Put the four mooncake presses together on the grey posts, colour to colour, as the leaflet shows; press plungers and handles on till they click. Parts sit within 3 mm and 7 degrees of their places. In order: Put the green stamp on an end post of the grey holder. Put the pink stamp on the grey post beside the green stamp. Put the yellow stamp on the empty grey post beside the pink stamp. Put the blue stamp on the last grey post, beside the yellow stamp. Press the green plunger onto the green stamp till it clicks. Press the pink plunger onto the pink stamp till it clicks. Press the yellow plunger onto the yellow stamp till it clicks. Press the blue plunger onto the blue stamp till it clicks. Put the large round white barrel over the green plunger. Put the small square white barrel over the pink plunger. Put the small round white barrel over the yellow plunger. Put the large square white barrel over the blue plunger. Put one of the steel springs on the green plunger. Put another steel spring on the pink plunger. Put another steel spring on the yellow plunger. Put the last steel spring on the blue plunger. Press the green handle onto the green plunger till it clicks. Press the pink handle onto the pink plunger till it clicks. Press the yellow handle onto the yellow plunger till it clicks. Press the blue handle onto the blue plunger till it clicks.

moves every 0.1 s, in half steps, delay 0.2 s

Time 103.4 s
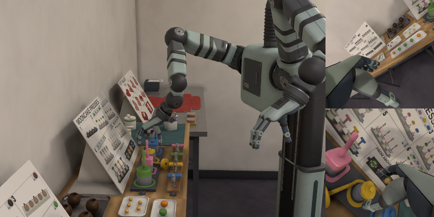C515 R485637623499600500400499508065t513500605i520578605m505578605r492533555e513539661 L567587490499600500597500524080t513510603i518411604m503411605r489410602e586497539

R497522505
R499518506
R501516504
R501514502
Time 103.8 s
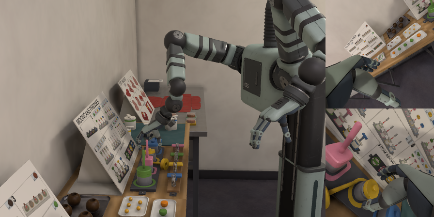C515 R484643623499600500400499509065t513500605i520578605m505578605r492533555e512542660 L567588490499600500597500524080t513510603i518411604m503411605r489410602e586497539

R501510502
R503506503
hold
hold
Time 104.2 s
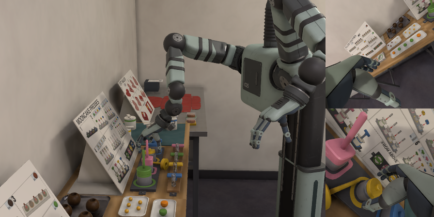C515 R484645624499600500400499509065t513500605i520578605m505578605r492533555e512544660 L567588490499600500597500524080t513510603i518411604m503411605r489410602e586497539

Ri500498500m500499500
Rt500503500i500495500m500495500
Ri500495500
Ri500495500m500495500
Rt500503500i500495500m500495500
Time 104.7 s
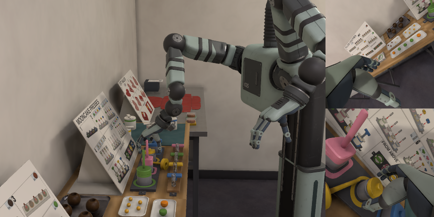C515 R484646624499600500400499509061t513502605i520575605m505575605r492533555e512544660 L567588490499600500597500524080t513510603i518411604m503411605r489410602e586497539

Ri500495500m500495500
Rt500503500i500495500m500495500
Rt500503500i500495500m500495500
Rt500503500i500495500m500495500
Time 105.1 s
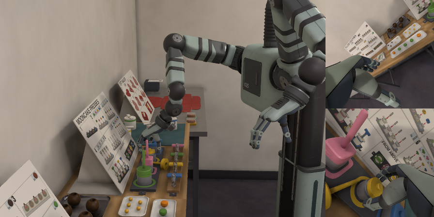C515 R484645624499600500400499509050t513505605i520568605m505568606r492533555e512544660 L567588490499600500597500524080t513510603i518411604m503411605r489410602e586497539

Rt500503500i500495500m500495500
Rt500504500i500501500m500500499
hold
Rt500504500m500501500
